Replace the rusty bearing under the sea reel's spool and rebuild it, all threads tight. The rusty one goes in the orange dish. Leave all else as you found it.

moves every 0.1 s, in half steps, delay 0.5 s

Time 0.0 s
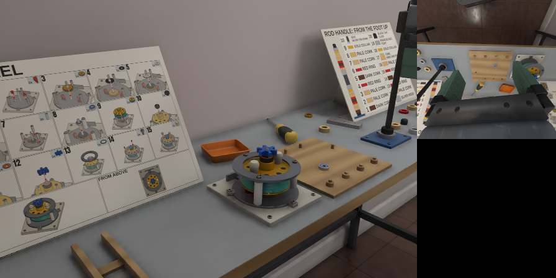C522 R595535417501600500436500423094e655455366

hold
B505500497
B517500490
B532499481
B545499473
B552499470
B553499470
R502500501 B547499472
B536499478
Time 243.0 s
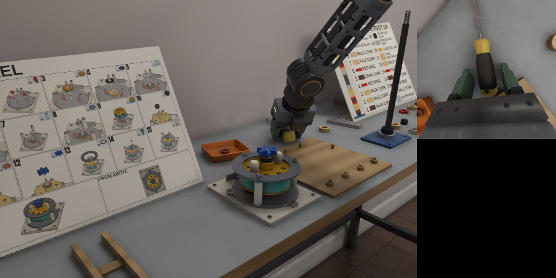C522 R552589486493587549599500514054e597482424

R500500500500500500496
R500500500500500500496
R500500500500500500496
R500500500500500500496
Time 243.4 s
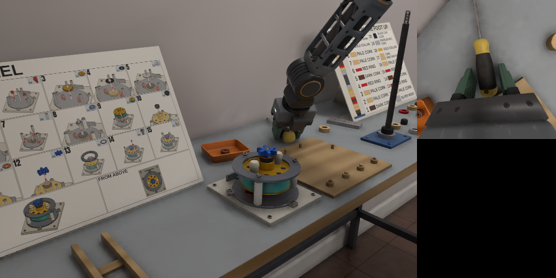C522 R552589486493587549599500514043e597482424

R500500500500500500496
R500500500500500500496
hold
hold
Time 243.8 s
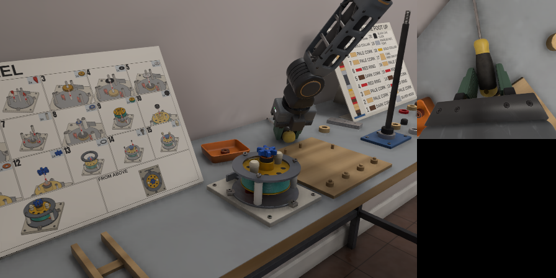C522 R552589486493587549599500514038e597482424

hold
R500474496496500498506
R499448491492502499500
R499434482484506498500
R498432473471508497500
R491424453454512496500
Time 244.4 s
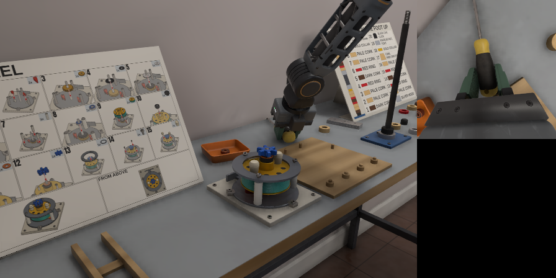C522 R552589486493587549599500514033e597482424

R484418435441516497500
R472416421432518498500
R464416416426520500500
R454420414422520505500
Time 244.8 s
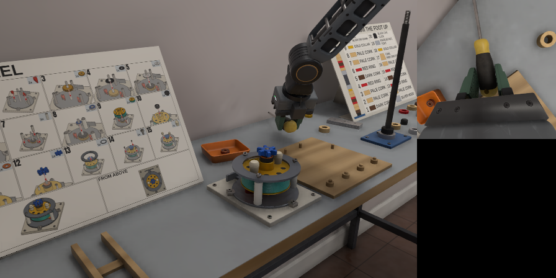C522 R552580484495590544599500511033e600478421

R442426415419522507500
R428438423417522511500
R417452433417522513500
R411472452415524517500
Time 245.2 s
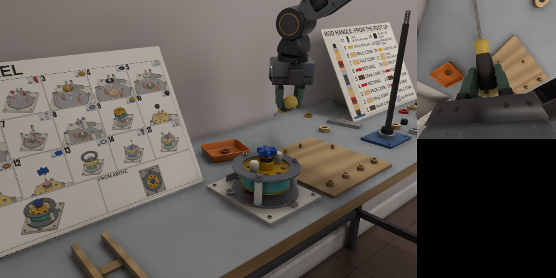C522 R548561469500600498600500498033e603474419

R408492471416524519500
R422518489429520520500
R439542501445516518500
R464548504468512510500
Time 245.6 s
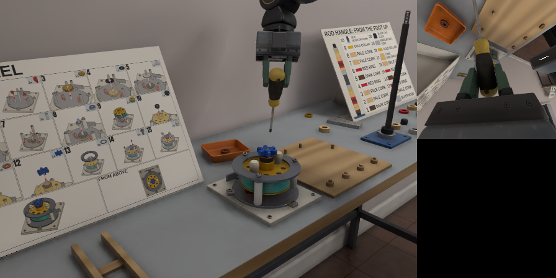C522 R536547453491585449599501483033e599480423

R486544503
R500528504518502492500
R504516510542500483500
R505508513552500478500
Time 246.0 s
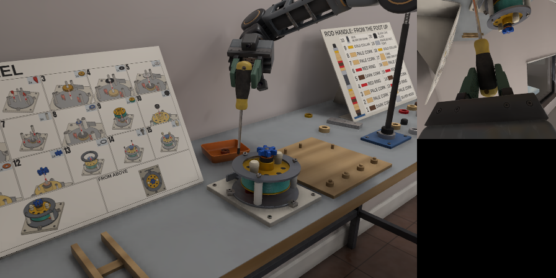C522 R515546446468536412594501466033e589506434

R505508513553502477500
R505508513555500477506
R505506513554500479500
R505506515554500479500
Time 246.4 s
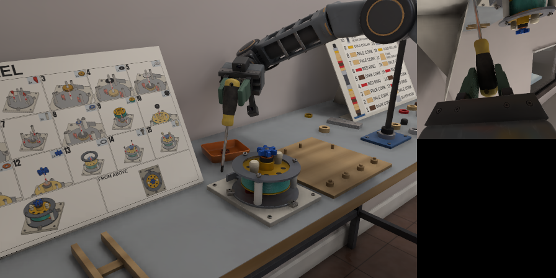C522 R512553447465532412593500463033e588510435

R505506513552500478500
R503504508534500486500
R501502503513500495500
R499502502
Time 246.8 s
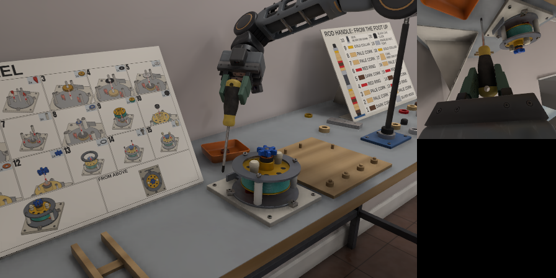C522 R514555450474572436593500463032e589496428

hold
hold
hold
R502472496507480499490
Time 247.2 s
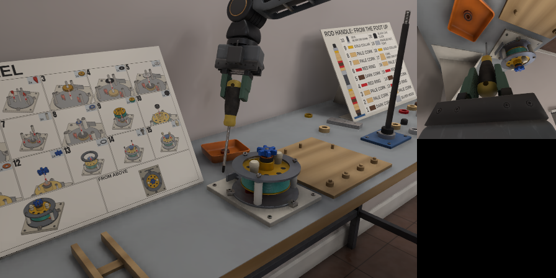C522 R515555452484590460593500463032e588491423

R505442487514456497500
R508424460520430498500
R508422434524412499500
R506422418526404504500
R506426414525404508500
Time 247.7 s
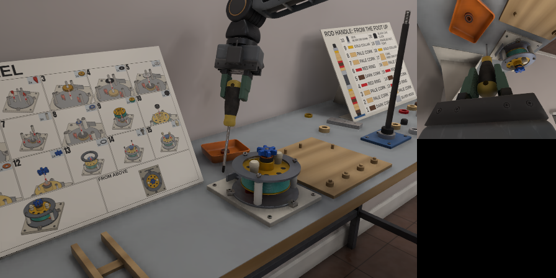C522 R515555452485591461593500464031e588491422

R505430415523406512500
R504442424520410515500
R502478449514428514500
R499516476506452511500
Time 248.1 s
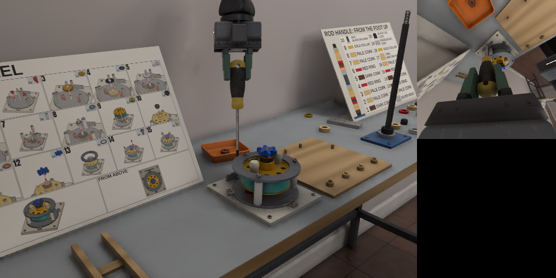C522 R516539442505596474598500520031e587483412

R499522493502476505500
hold
hold
hold
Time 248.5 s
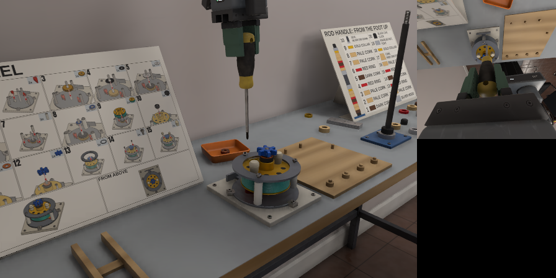C522 R517526425506600496562500578031e594472399

R500500500500500500500
hold
hold
hold
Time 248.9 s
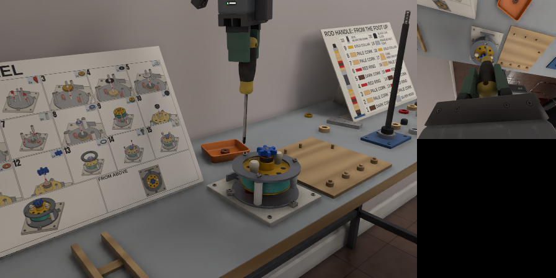C522 R517529423503600498549500587031e595471398

R500510500498500499500
R501522498497500497500
R501526498
R500520500
R500512500
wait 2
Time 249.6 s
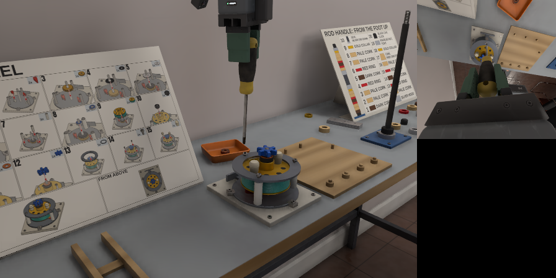C522 R517530423504600498549500587031e594472398

R501504503500550500500
R505506504500600500500
R507504505497618501500
R509504504497618501500
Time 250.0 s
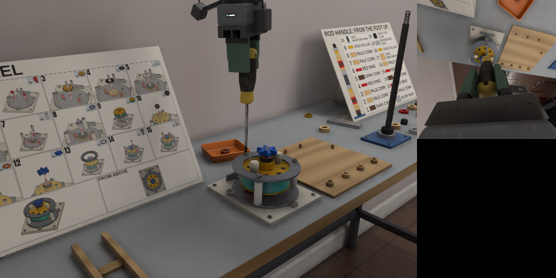C522 R517534423505600498549500587031e594472398

R508504501498618499500
R507504499498620499500
R508504497498620499500
R508504497498618499500
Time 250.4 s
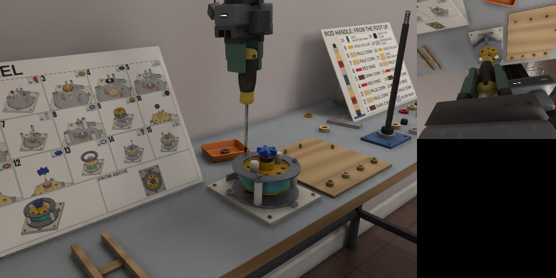C522 R518534424502600495589500545031e595471399

R507504494498618499500
R506504492498620499500
R502502490500620500500
R500502489498620499500
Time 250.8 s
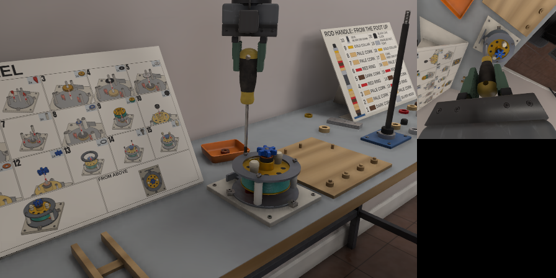C522 R519534424498600495595500469031e598469399

R499504491497620501500
R499504493497618501500
R495502491497618501500
R494502493498618499500
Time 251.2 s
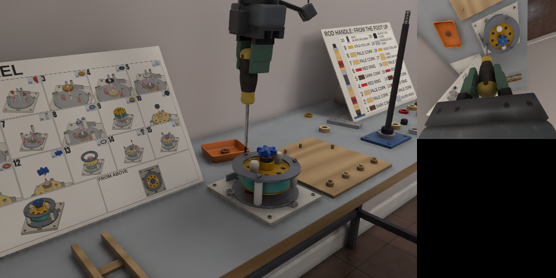C522 R521534422495600500525501403031e602466396

R494504493497618501500
R493504495497618501500
R491504496498618499500
R490504498498618499500
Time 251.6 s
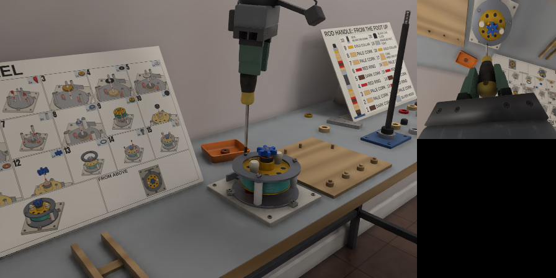C522 R520534421496600503449501414031e602466395

R491504501499618502500
R492504503499610502500
R495504502497568501500
R497504501497524501500
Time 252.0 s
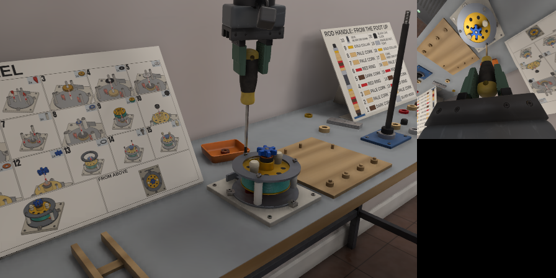C522 R519534420499600506401500486031e600467395

R500504500499504502500
hold
R498502499
R498496499500494500500
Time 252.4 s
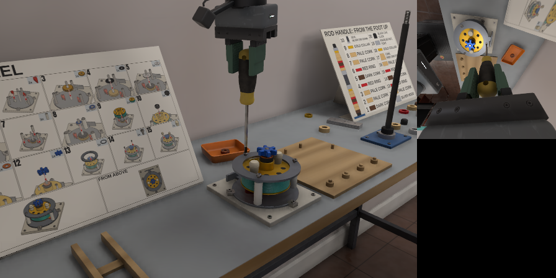C522 R517534420504600504424500565031e596470396

R501490498500480500500
R505488498499442502500
R508492497499404502500
R507496499500386500500
R508500501501384498500
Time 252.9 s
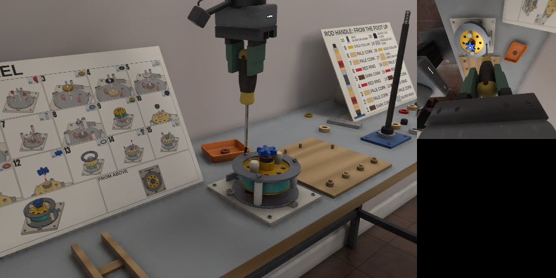C522 R517534420504600504425500566031e596470396

R510500502501384498500
R507500503500384500500
R507498505500382500500
R506498507500382500500
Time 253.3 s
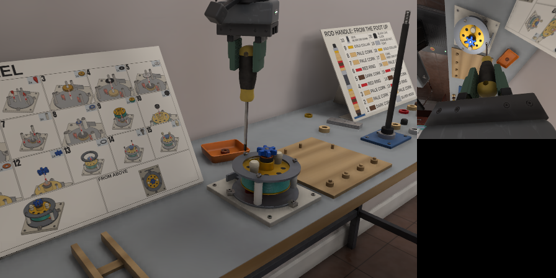C522 R518532420501600505405500530031e598468395

R505500509500384500500
R502500510502384501500
R501500509502382501500
R499500508500382500500
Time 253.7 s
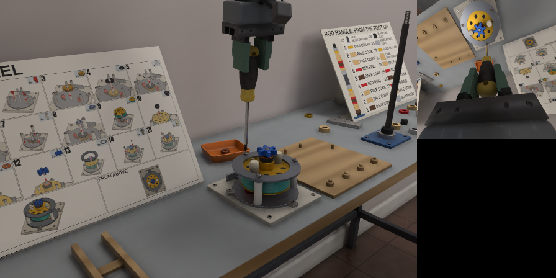C522 R520532420497600504422500437031e601466395

R497500507500384500500
R495500507500384500500
R493500506502382501500
R494500504502382501500
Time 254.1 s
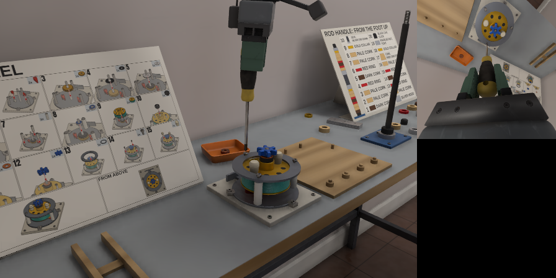C522 R521532422495600500500500400031e602466396

R493500501500384500500
R491500501500384500500
R492500499500382500500
R493500497500382500500
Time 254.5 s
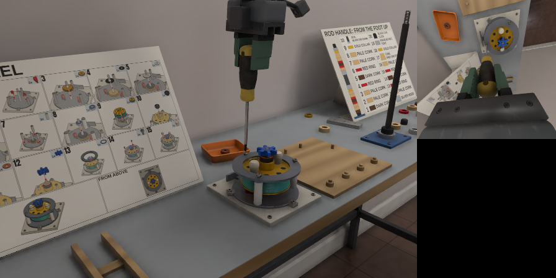C522 R520532424497600496577500436031e600468398

R493500495500384500500
R493502495500392500500
R497504497499432502500
R500510500499484502500
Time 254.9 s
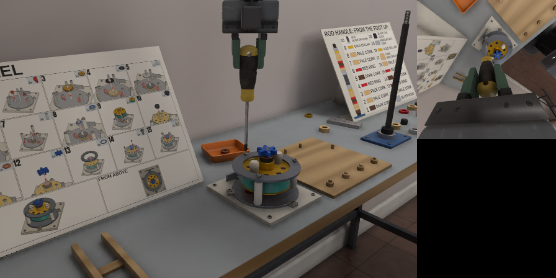C522 R518533424501600495598500519031e596470399

R503508503500546500500
R505506504500594500500
R507504505500614500500
R507504503500618500500
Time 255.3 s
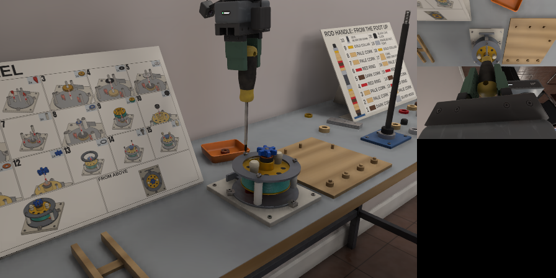C522 R517533423505600497553500585031e594472399

R508504501498620499500
R508504501498620499500
R507504499498620499500
R506504496500620500500
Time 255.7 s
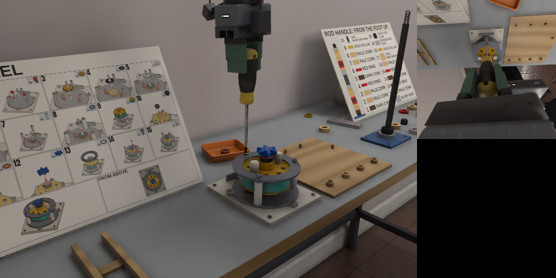C522 R517534424503600496583500555031e595471399

R507504494500620500500
R505504493500618500500
R503504493498618499500
R501504492498618499500
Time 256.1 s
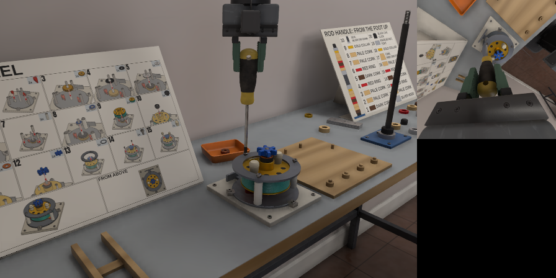C522 R519534424498600495595500469031e599468398

R499504491500620500500
R498502490500620500500
R497502492497618501500
R494504493497618501500
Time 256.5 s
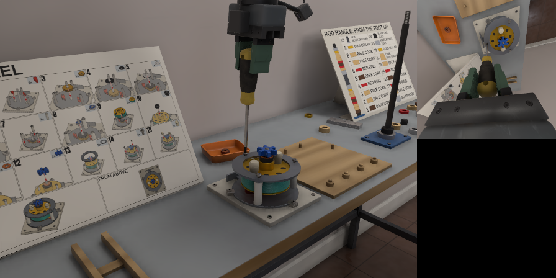C522 R520534423495600498546501411031e601467397

R493504495499618502500
R492504494500618500500
R490504498497618501500
R491504501497618501500
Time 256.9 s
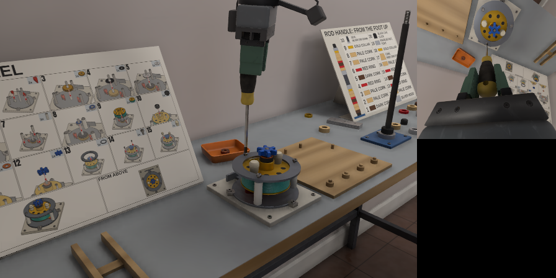C522 R520534421496600504449501414031e601466395

R491504501499618502500
R493504501500610500500
R495504502500570500500
hold
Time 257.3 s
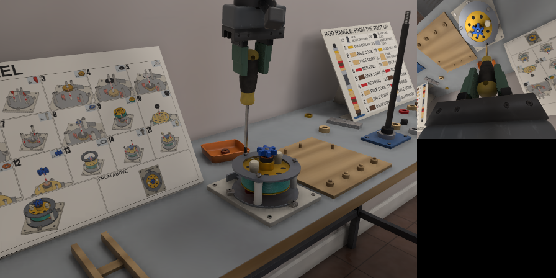C522 R519534420499600506403501475031e599467395

R500504500499504502500
hold
hold
R500496500500492500500
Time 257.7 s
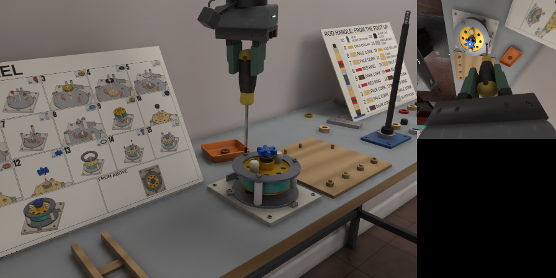C522 R517534420504600505418500558031e596470396

R500490500500480500500
R503488499500442500500
R506492496500404500500
R508498497500386500500
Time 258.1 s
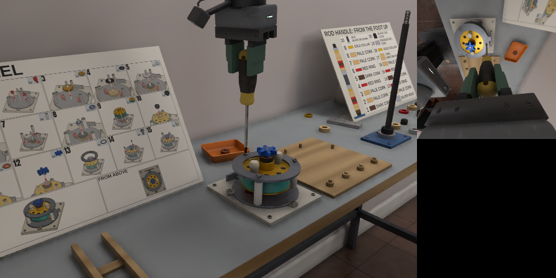C522 R517534420504600504426500567031e596470396

R509500499500382500500
R509498504500384500500
R509498504500384500500
R507500505500384500500
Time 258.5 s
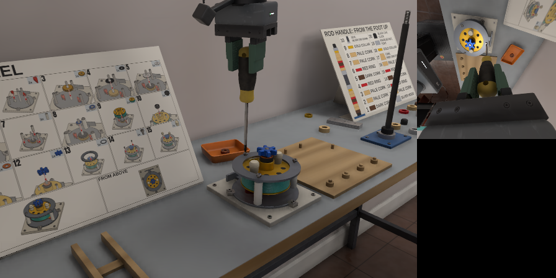C522 R518533420503600505409500541031e597469395

R506500507500382500500
R505500509501382498500
R503498508502384501500
R499500508502384501500
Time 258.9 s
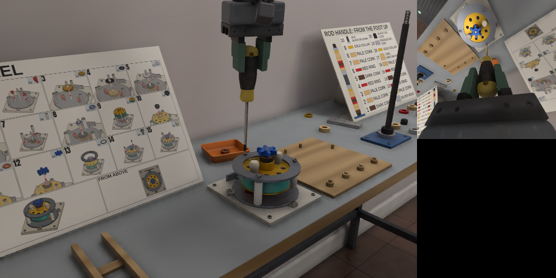C522 R519533420498600505406500466031e600467395

R499500508500382500500
R496500509500382500500
R495500507500384500500
R493500506502384501500
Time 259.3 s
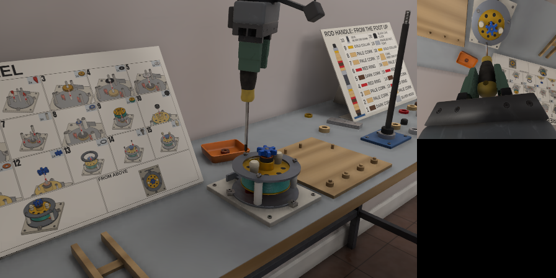C522 R521533422495600501478500402031e602466396

R494500504502382501500
R493500501500382500500
R493500501500384500500
R492500499500384500500
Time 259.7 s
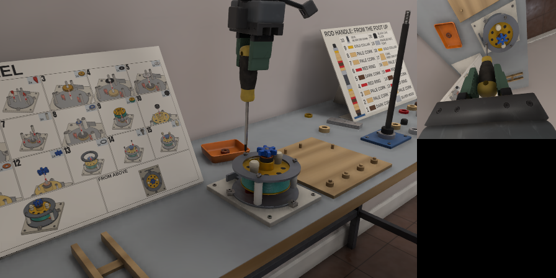C522 R520533423496600497561500421031e600467398

R493500497500382500500
R493500495500382500500
R493500495499392502500
R497504497499432502500
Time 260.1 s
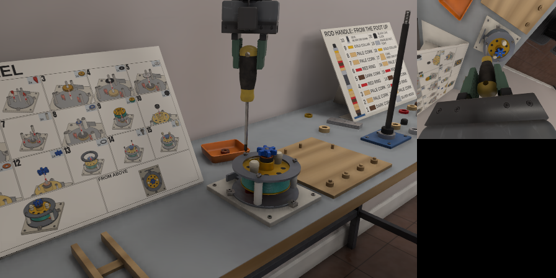C522 R519533424499600495599500487031e598469399

R500512500500484500500
R503510503500546500500
R505504504500594500500
R507504505500614500500
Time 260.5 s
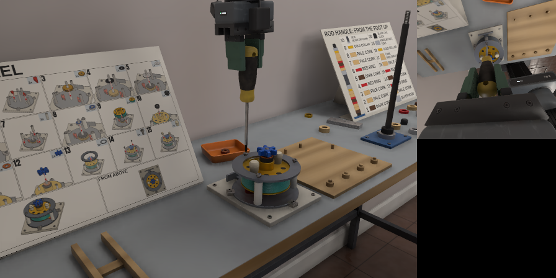C522 R517533423504600496573500568031e595472399

R507504503498618499500
R508504501498620499500
R509504499500620500500
R508504497500618500500
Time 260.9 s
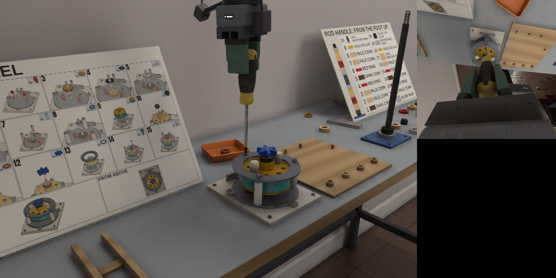C522 R517534423504600497562500578031e594472399

R506504496498618499500
R504504495498618499500
R505502493498618499500
R504502491499618502500
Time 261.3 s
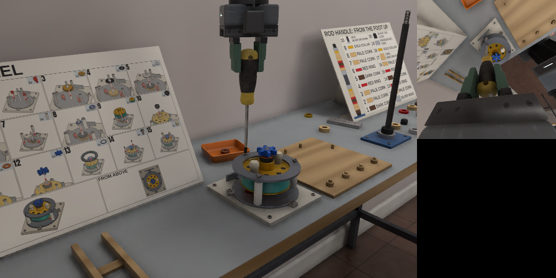C522 R519534424500600495600500502031e597470399

R502502490500618500500
R499502491498618499500
R497504492497620501500
R497504492499620502500
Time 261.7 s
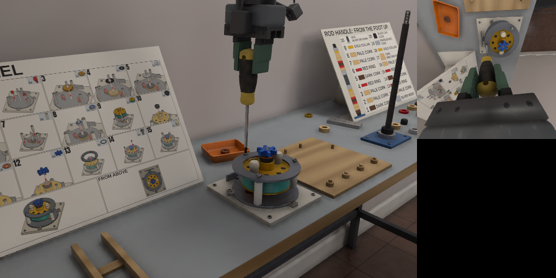C522 R520534423496600498555500417031e601467397

R494504493500618500500
R491504496497618501500
R492504499497618501500
R492504499499618502500
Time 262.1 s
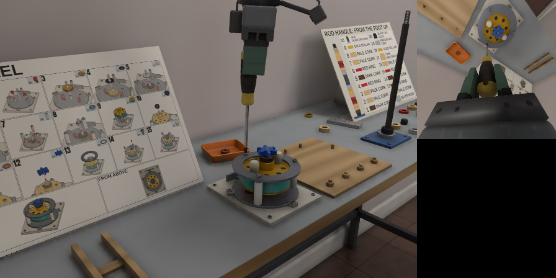C522 R521534421495600502470501405031e602466395

R492504499500618500500
R491504501500618500500
R492504503500610500500
R495504502500568500500
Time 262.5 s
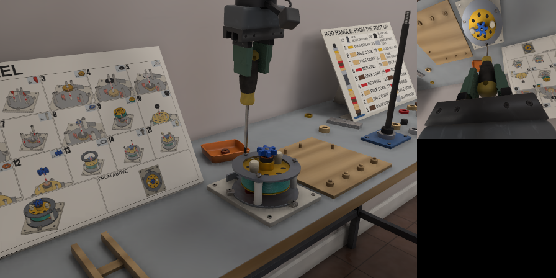C522 R519534420499600505407501464031e599467395

R499504502499524502500
hold
R500504500500500500500
hold
